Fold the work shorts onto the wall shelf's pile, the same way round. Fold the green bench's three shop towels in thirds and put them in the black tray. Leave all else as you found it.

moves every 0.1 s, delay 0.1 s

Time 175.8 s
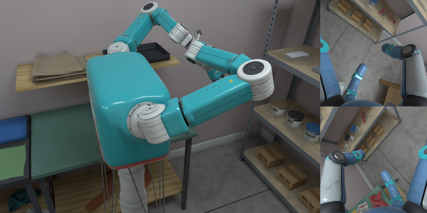C533 R575628496574566516436575486040t500473623i596500609m500527623r404500608e571588424 L563628549574566517564425515040t500526624i596500609m500474623r404500609e494588606

B561444523
B554445524
B546445524
B536446524
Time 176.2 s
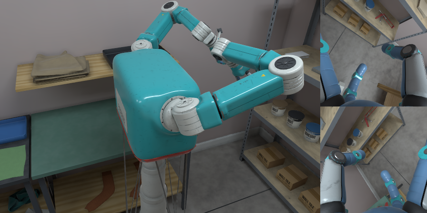C533 R602628505573566516436575486040t500473623i596500609m500527623r404500608e599588433 L590629558573566517564425515040t500526624i596500609m500474623r404500609e522588615

B524446524
B512446524
B505446527
B502447528
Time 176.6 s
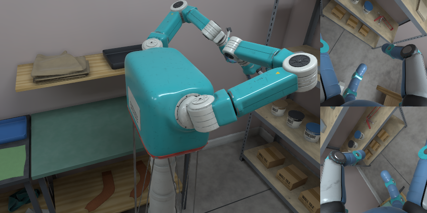C533 R609629508573566517436575485040t500473623i596500609m500527623r404500608e604588435 L597629561573566517564425515040t500526624i596500609m500474623r404500609e527588617

B500449513
B501450511
B501450525
B501450541
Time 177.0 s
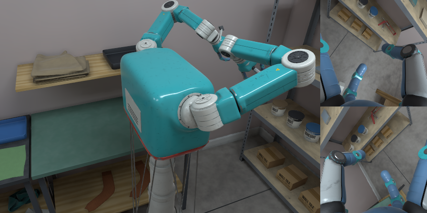C533 R607628515572566522437575481040t500473623i596500609m500527623r404500608e609588444 L591629566572566522563425520040t500526624i596500609m500474623r404500609e513588617

R494497502500499500500 B499452540
L496498500 B498455537
B498456545
B498457557
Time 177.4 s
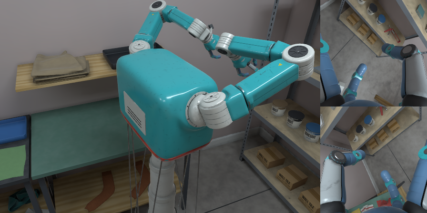C533 R601628526568566531440575472040t500473623i596500609m500527623r404500608e612588453 L579628575569566531560424527040t500526624i596500609m500474623r404500609e500588616

R499500502 B497458568
B495461568
L497498499 B494464564
B494468560
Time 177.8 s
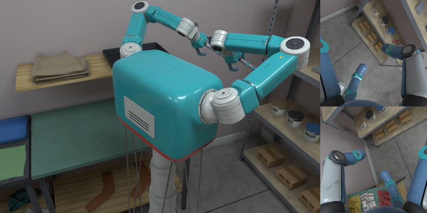C533 R591628543560566545447575461040t500473623i596500609m500527623r404500608e617588474 L559629586561566544553425539040t500526624i596500609m500474623r404500609e474588610

B494470567
B495472576
B496475578
R499498499 L499498499 B496478579
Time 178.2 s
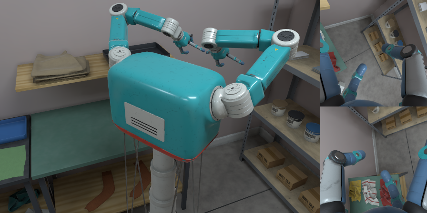C533 R577628557550566556456575450040t500473623i596500609m500527623r404500608e616588495 L536629593550566556544425549040t500526624i596500609m500474623r404500609e447588598

R500499500 B497481583
B498483584
B498486585
B498489585
